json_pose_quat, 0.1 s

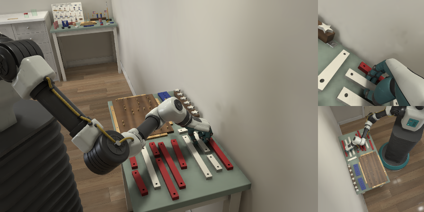R 410 -571 17, 8 -8 -99, 64 -76 11, 17, tips 15 30 124, 24 62 125, 6 62 125, -10 40 60, -21 39 55. Base. Camera -422 -792 663, 79 38 -49, 41 -91 -4
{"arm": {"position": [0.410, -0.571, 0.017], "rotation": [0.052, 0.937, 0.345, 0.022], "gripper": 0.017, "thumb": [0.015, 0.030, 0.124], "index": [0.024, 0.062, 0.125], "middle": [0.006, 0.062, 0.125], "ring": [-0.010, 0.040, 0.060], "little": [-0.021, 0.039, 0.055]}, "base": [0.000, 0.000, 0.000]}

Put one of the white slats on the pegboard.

{"arm": {"position": [0.411, -0.571, 0.028], "rotation": [0.053, 0.937, 0.345, 0.022], "gripper": 0.002, "thumb": [0.017, 0.050, 0.118], "index": [0.022, 0.052, 0.122], "middle": [0.006, 0.054, 0.122], "ring": [-0.010, 0.040, 0.058], "little": [-0.021, 0.039, 0.053]}}
